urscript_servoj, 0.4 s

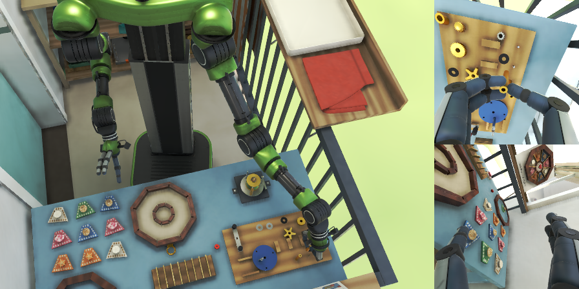R joints -10 -45 138 7 -49 12, 392 -169 153, 99 7 -15, 16 -26 95, 126, tips 0 -75 146, 12 74 147, -12 74 147. L joints 36 41 57 12 -60 161, 648 611 99, 1 0 -100, 94 34 1, 0, tips 0 9 129, 12 -9 131, -12 -8 130. Torso joints 683. Base. Camera 1011 209 1674, -45 2 -89, -1 100 3
servoj([-0.1793, -0.7904, 2.4025, 0.1266, -0.8601, 0.2074]) # right
rq_move(0) # right
set_thumb([0.000, -0.075, 0.146]) # right
set_index([0.012, 0.074, 0.147]) # right
set_middle([-0.012, 0.074, 0.147]) # right
servoj([0.6321, 0.7170, 1.0020, 0.2162, -1.0455, 2.8119]) # left
rq_move(255) # left
set_thumb([0.000, 0.009, 0.129]) # left
set_index([0.012, -0.009, 0.131]) # left
set_middle([-0.012, -0.008, 0.130]) # left
set_torso([0.683])
set_base([0.000, 0.000, 0.0000])

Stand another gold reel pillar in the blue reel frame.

servoj([0.6725, 0.4496, 1.5594, 0.3342, -1.3880, 2.6697]) # left
set_thumb([0.000, 0.008, 0.129]) # left
set_index([0.012, -0.006, 0.129]) # left
set_middle([-0.012, -0.007, 0.130]) # left
set_base([0.000, 0.000, -0.0002])
